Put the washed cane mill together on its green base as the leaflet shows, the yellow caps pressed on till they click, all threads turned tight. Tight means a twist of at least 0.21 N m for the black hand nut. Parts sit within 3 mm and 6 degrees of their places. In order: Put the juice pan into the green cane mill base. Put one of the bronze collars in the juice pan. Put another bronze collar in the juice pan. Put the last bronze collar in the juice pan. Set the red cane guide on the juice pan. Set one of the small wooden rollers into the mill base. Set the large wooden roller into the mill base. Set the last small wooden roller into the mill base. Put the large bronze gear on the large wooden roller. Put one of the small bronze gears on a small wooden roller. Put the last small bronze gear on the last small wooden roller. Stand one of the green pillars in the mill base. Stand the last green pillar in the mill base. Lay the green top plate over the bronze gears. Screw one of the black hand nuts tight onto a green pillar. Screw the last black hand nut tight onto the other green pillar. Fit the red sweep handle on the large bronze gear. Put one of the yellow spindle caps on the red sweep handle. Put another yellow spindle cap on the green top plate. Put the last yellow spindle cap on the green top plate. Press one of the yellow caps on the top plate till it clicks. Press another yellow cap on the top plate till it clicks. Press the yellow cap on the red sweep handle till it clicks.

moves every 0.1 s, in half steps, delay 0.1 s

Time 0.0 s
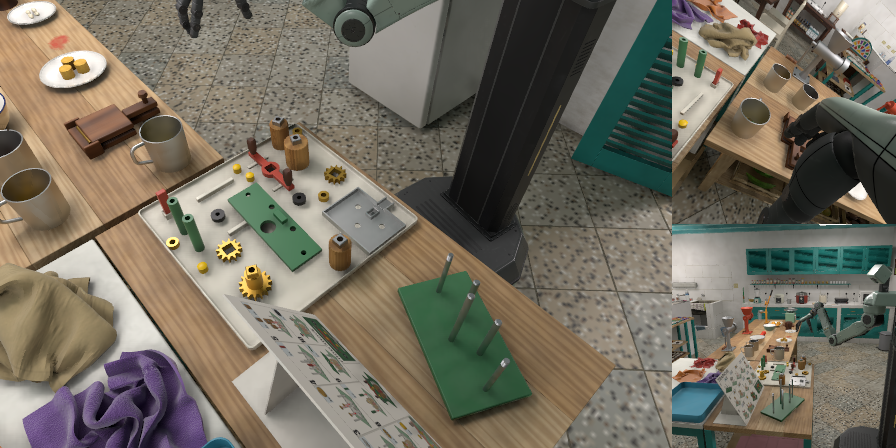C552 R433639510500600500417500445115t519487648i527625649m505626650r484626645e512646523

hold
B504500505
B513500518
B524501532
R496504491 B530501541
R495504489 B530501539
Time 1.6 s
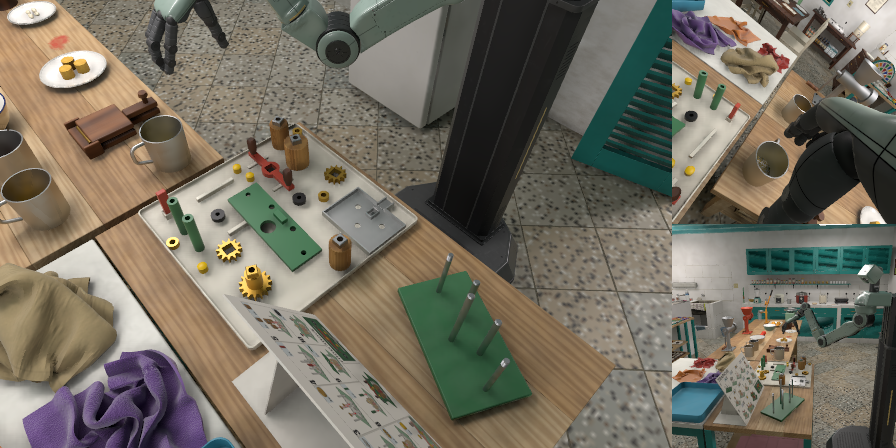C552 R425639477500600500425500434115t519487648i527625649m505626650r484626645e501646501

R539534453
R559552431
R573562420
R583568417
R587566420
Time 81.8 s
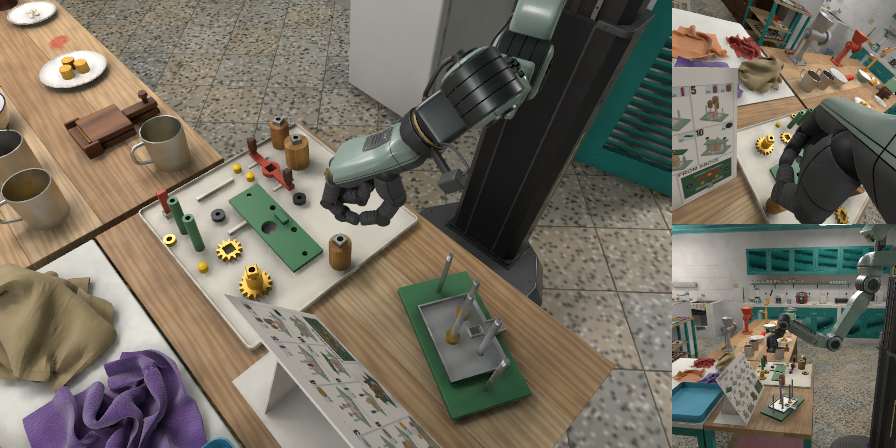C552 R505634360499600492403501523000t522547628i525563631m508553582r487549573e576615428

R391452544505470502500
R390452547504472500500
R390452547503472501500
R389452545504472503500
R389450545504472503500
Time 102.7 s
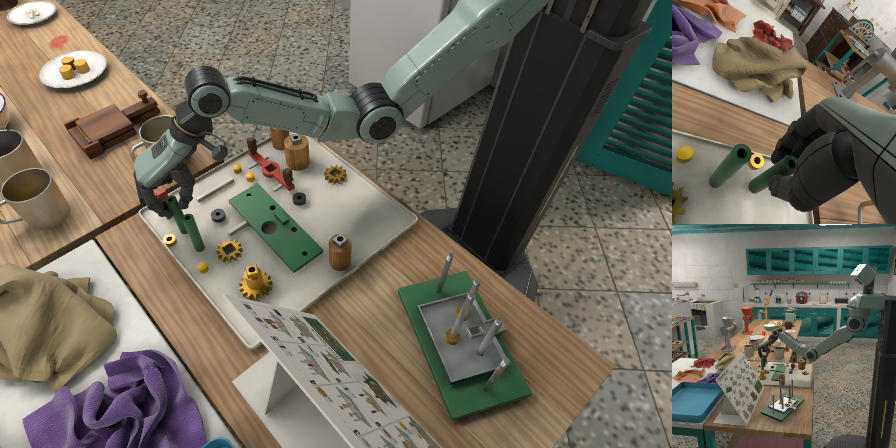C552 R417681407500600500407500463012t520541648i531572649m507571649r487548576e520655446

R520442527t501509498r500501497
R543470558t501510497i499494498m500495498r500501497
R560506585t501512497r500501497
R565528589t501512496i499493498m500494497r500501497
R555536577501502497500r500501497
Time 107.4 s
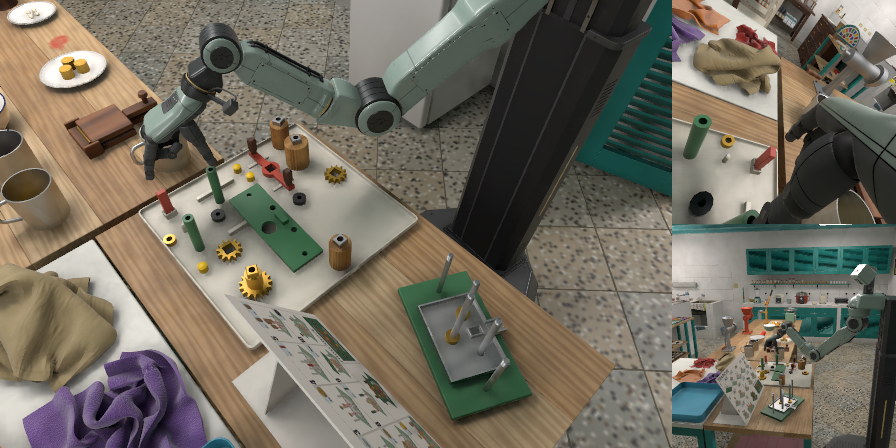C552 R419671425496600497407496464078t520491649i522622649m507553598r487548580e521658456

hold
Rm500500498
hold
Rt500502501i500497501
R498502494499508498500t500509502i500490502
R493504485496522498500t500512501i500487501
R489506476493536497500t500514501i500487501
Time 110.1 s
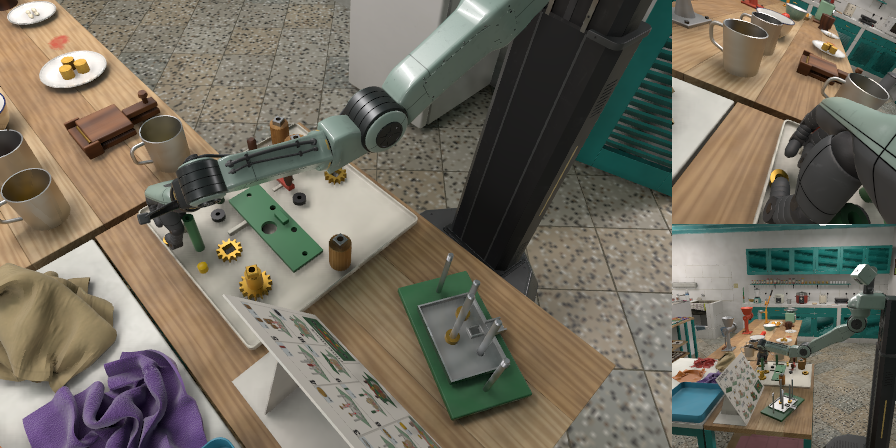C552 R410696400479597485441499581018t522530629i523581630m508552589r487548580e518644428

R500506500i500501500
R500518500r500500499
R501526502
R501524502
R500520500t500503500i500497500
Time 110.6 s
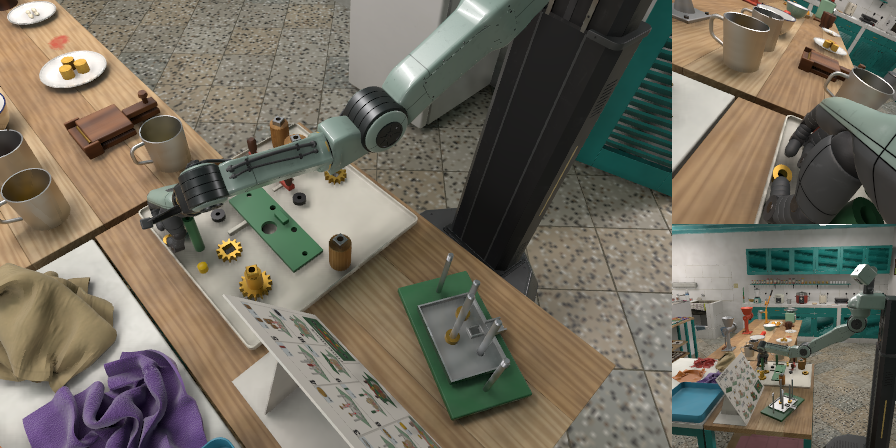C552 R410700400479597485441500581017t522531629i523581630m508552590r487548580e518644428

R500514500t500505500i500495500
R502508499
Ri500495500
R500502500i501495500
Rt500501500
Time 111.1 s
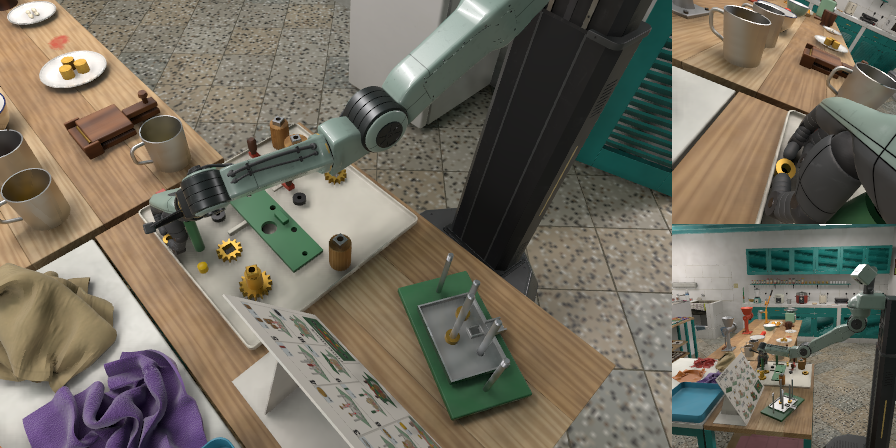C552 R410703400479597485441500581009t522536629i523576631m508552590r487548579e518644428

Rt500498500i500499500
Rt500501498i500498498m500500498r500500499
Rm500500496r500500497
Rt501504499i501496499r500500496
R500488500m500500496
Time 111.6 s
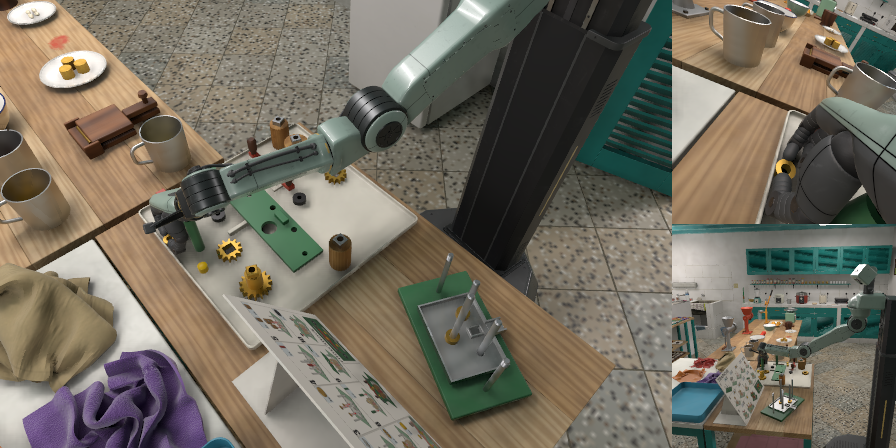C552 R410703400479597485441500581009t522536628i524574630m508552587r487548577e518644428

R500464500m500500496r500501497
R501436497t500505498i500495498r500501497
R502414492t500506498i500494498m500500497r500501497
R507414462i501494497m500500497r500501497
R514434419500498500500t500507497i501493497m500500497r500501497
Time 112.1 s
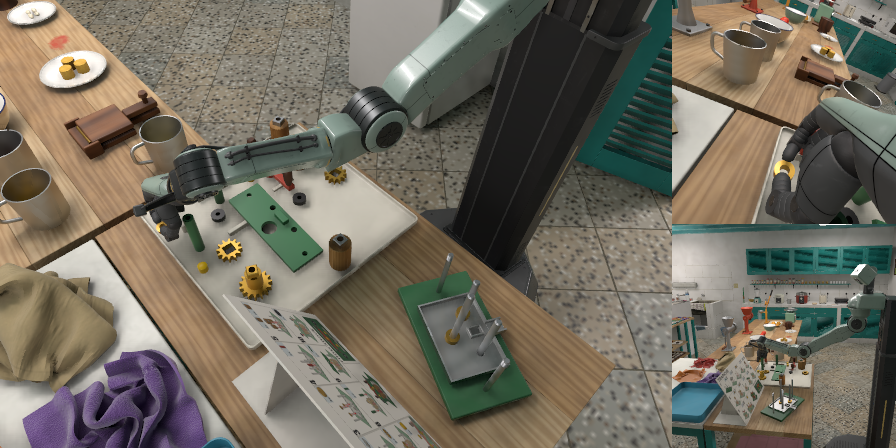C552 R410688398479597485441500581008t522536629i524573631m508552582r487549572e518644427

R535456403t501508497i502492497m500500497
R562470426502498499500m500501497r500501497
R580476450
R590494466499498498500
R590516473499496498500t501509496i501492496m500501498r500501499
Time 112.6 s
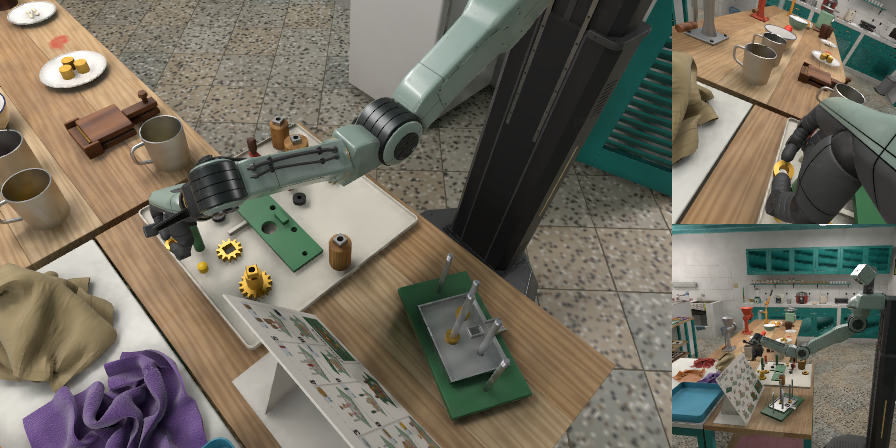C552 R425678379479597485440499580008t523536629i525573631m508553578r487551568e524642417

R561536484
R524542494
R503530501t501508497i501493496
hold
hold
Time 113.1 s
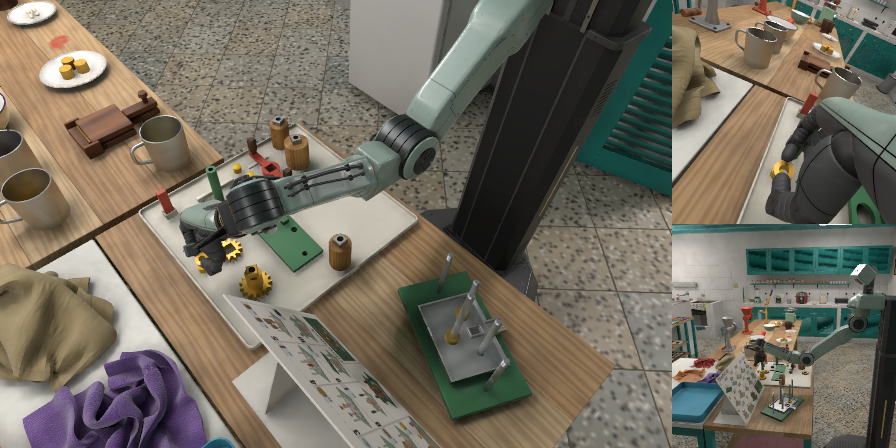C552 R435685376480597484439500579009t523536629i525573631m508554576r486552568e533652417

hold
hold
R500496500
R500488500e500488500
R500478500e500476500
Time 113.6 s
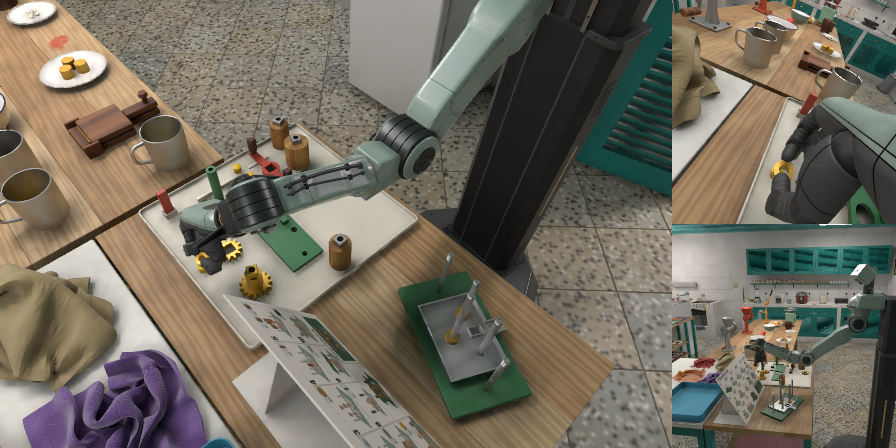C552 R435685376480597484439500579009t523536629i525573631m508554576r486552568e533652417

R500468500e501468502
R501460502e500464500
R501452502e500460500
R500452500e500458500
R500456500e499458498
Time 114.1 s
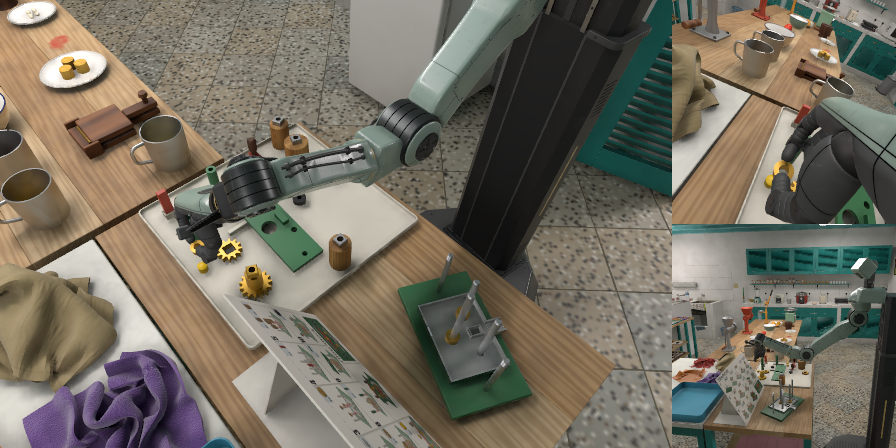C552 R435674376480597484439500579009t523536629i525573631m508554576r486552568e533643417

R500460500e500460500
R500460500e500460500
R500462500e500460500
R500460500e500460500
R500462500e500462500
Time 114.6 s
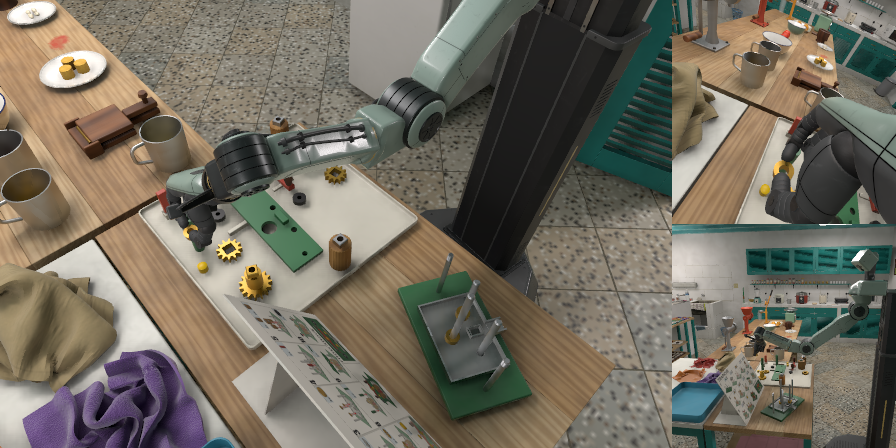C552 R435663376480597484439500579009t523536629i525573631m508554576r486552568e532632417

R500462500e500462500
R500460500e500462500
R500460500e500462500
R500462500e500462500
R500464500e503462501
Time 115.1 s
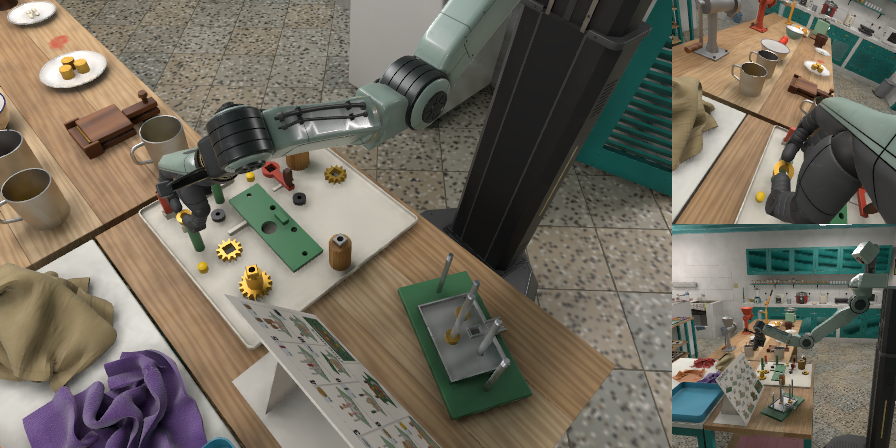C552 R435652376480597484439500579009t523536629i525573631m508554576r486552568e532621417

R500460500e503462501
R501460502e500462500
R500464500e503462501
R500464500e502462499
R500462500e502462499
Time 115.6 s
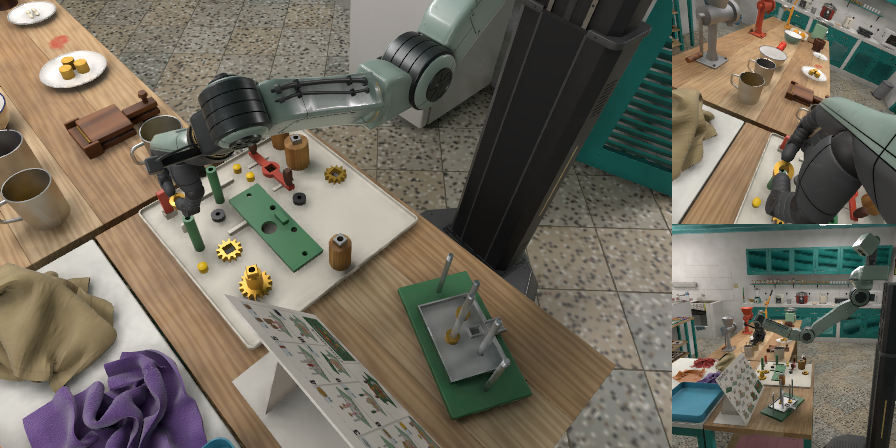C552 R435642376480597484439500579009t523536629i525573631m508554576r486552568e532610417

R500460500e500462500
R500460500e500462500
R500462500e502462499
R500462500e503462501
R500462500e503462501
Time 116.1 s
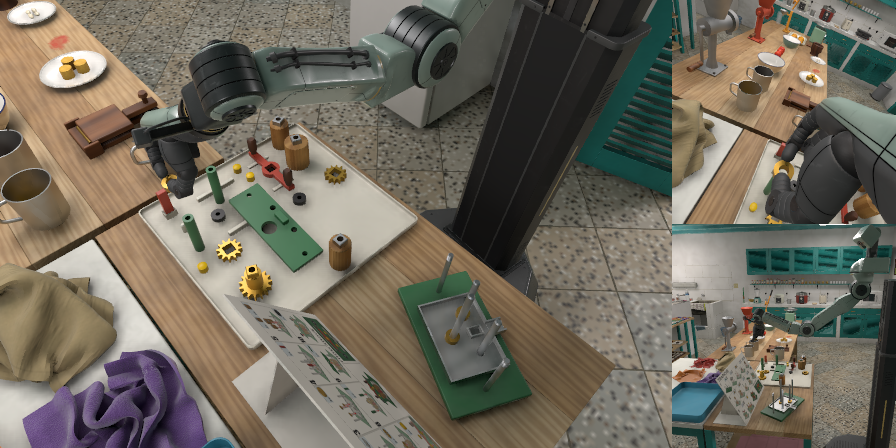C552 R435631376480597484439500579009t523536629i525573631m508554576r486552568e532600417

R500464500e503462501
R501472502e503464501
R501480502e503474501
Re503488501
hold
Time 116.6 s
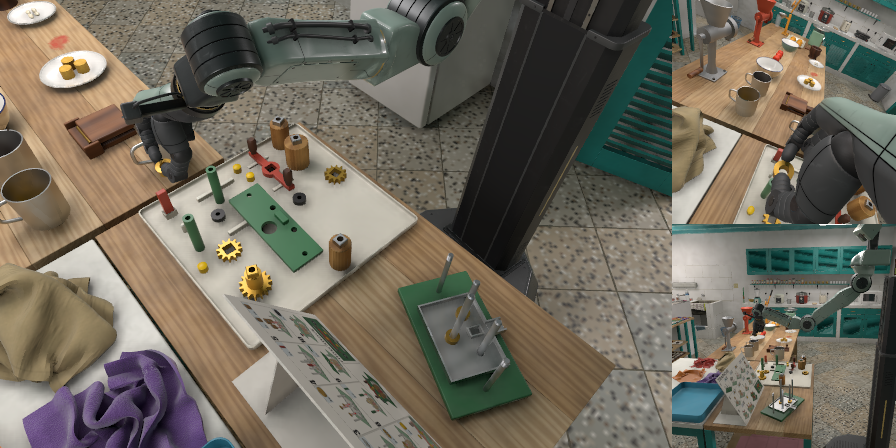C552 R435623376480597484439500579009t523536629i525573631m508554576r486552568e533590418

hold
hold
hold
R530504490498500501500
R561514480499498503500
R593524471499498503500t501509496
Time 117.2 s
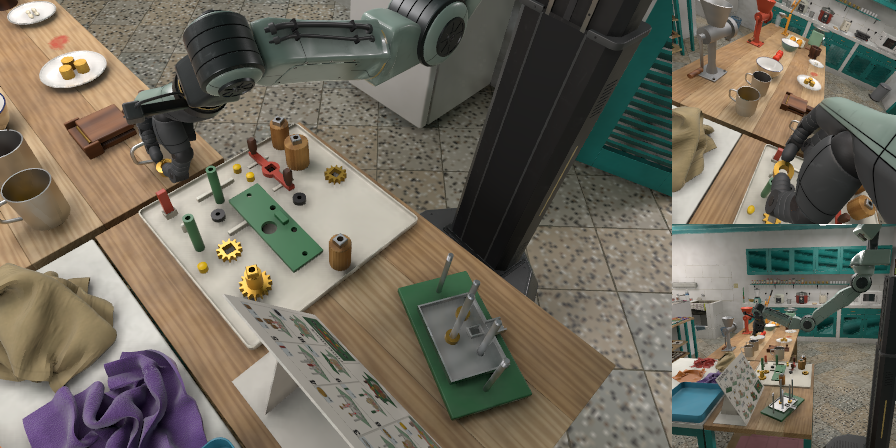C552 R438624375480597484439500579009t523536629i525573631m508554576r486552568e534591418

R613528465498498504500
R622532461498496504500
R622532461498496501500
R621532462498496501500
R623534461498496501500
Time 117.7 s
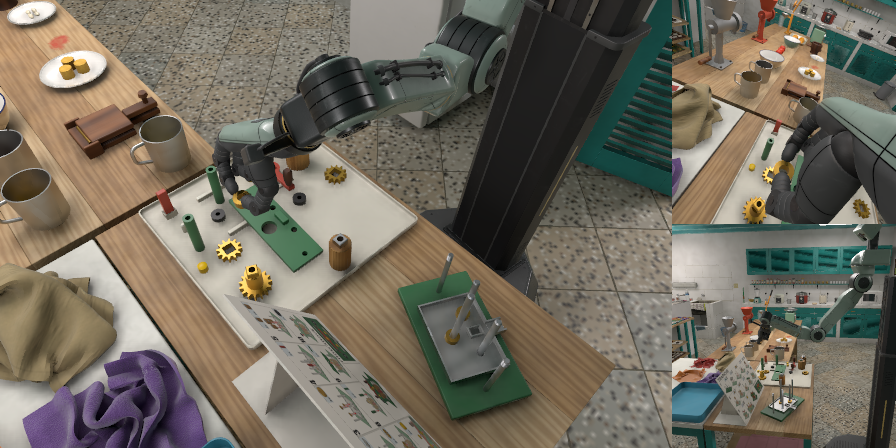C552 R467632366477595482436499577009t523536629i525573631m508554576r486552568e554606419

R625534462498496501500
R624532460497496502500
R622532461497496502500
R622532461498496501500
R622534461497496499500
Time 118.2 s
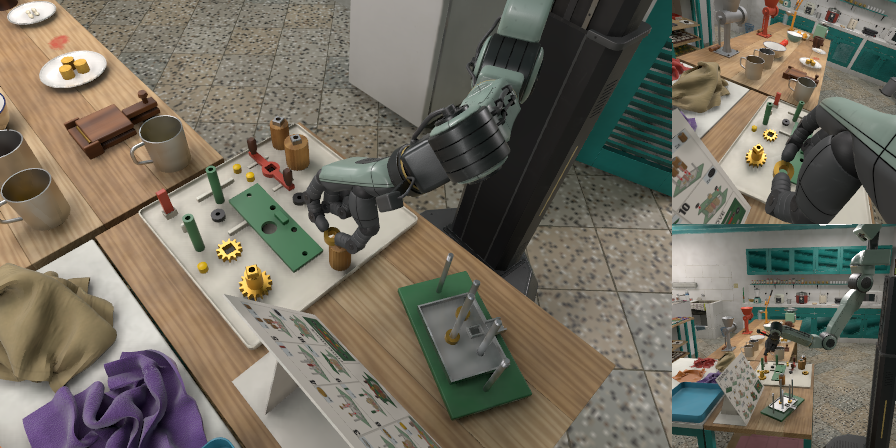C552 R501641355474594478433499574009t523536629i525573631m508554576r486552568e572614423

R622534461497496499500
R622532461498496501500
R624532460497496502500
R624534460497496502500
R622534461497496499500
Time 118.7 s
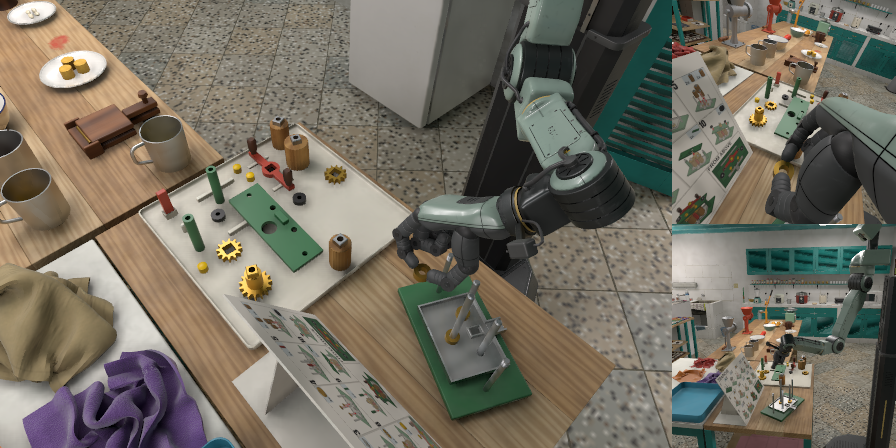C552 R535649344473593475431499572009t523536629i525573631m508554576r486552568e586616423

R616532463497496499500
R604534466497496499500
R568538477
R531540489
R507532496506502491500
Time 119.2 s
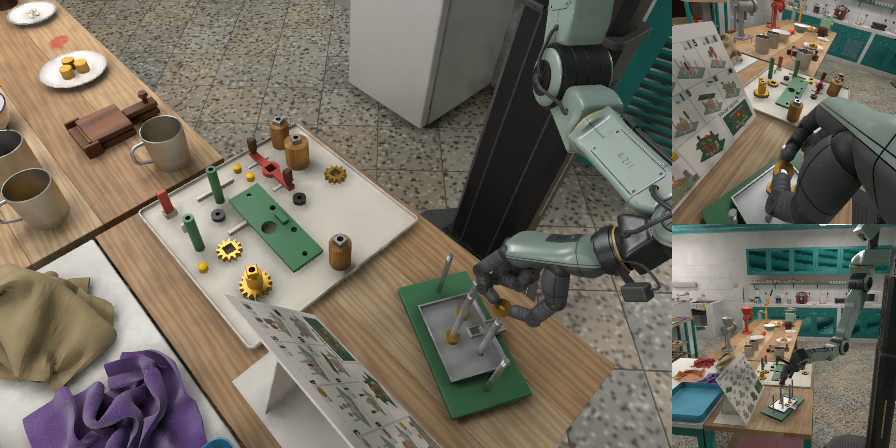C552 R563659335472592472429499570009t523536629i525573631m508554576r486552568e597614418

R498522497512506485500
R495520496513506484500
R498520497510506489500
R500514500506504494500
hold
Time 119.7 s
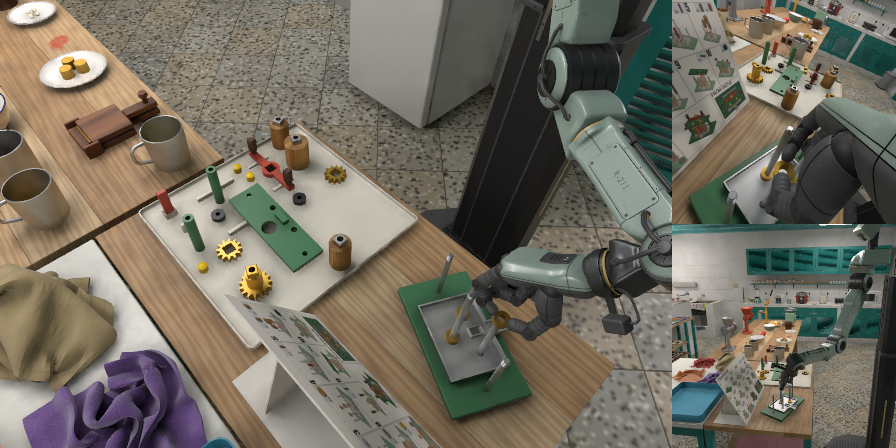C552 R564667335480596482432500573009t523536629i525573631m508554576r486552568e595609411

hold
hold
hold
R501500502492500503500
R501500504484500505500
